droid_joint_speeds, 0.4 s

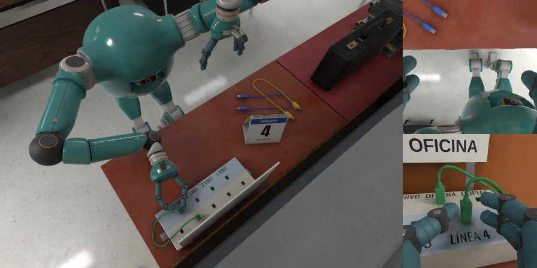R joints 127 63 -103 119 5 -88 -161, 679 -159 73, 98 -14 -11, -13 -99 9, 23, tips 0 -21 146, 12 19 147, -12 19 147. L joints 167 73 -82 96 -47 115 -21, 404 177 296, 0 0 -100, 1 -100 0, 116, tips 0 67 146, 12 -66 147, -12 -66 147. Torso joints 271. Base. Camera 839 -189 844, -38 27 -89, 54 84 2

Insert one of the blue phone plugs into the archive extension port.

[0.07, 0.63, 0.21, 0.65, 0.13, 0.03, 0.30, 0.82, 0.000, 0.000, 0.000, 0.000, 0.000, 0.000, 0.000, 0.000, 0.000, -0.36, 0.46, 0.07, 0.46, -0.12, -0.20, 0.54, 0.30, 0.000, -0.018, 0.001, 0.000, 0.033, 0.001, 0.000, 0.033, 0.001, -0.002, 0.000, 0.000, 0.000]
